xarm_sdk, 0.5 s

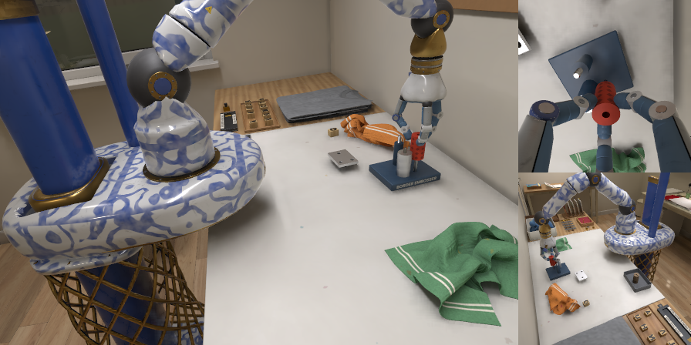R 597 42 117, 0 -1 -100, 69 -72 1, 25, tips 0 -19 146, 17 11 146, -20 11 146. Base. Camera 184 -614 463, 4 87 -49, 98 -12 -13
arm.set_servo_cartesian([597.4, 41.6, 116.8, 179.5, 0.5, 43.9])
arm.set_gripper_position(150)
arm.move_thumb(0.0, -18.6, 146.0)
arm.move_index(17.4, 10.7, 146.5)
arm.move_middle(-19.8, 11.1, 146.2)
base.move(0.0, 0.0, 0.0)

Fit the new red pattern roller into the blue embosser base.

arm.set_servo_cartesian([597.2, 42.0, 79.7, 179.5, 0.4, 43.9])
arm.set_gripper_position(62)
arm.move_thumb(0.0, -8.8, 141.3)
arm.move_index(4.2, 2.4, 139.6)
arm.move_middle(-6.5, 3.6, 140.2)
base.move(-0.1, 0.1, 0.0)
